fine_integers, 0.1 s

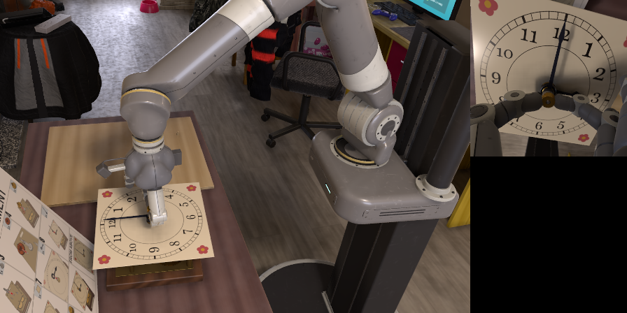R 577 116 962, 0 0 -100, 19 -98 0, 12, tips 0 -20 157, 30 108 170, 0 16 159, -30 103 173. Base. Camera 568 834 1640, -18 -79 -59, -98 17 7
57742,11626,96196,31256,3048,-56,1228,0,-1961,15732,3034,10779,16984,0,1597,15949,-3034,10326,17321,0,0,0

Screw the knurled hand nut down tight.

57800,11634,96174,31217,-3225,6,2,0,-863,15120,3034,10106,17370,0,-103,15008,-3034,10838,16925,-10,0,-3
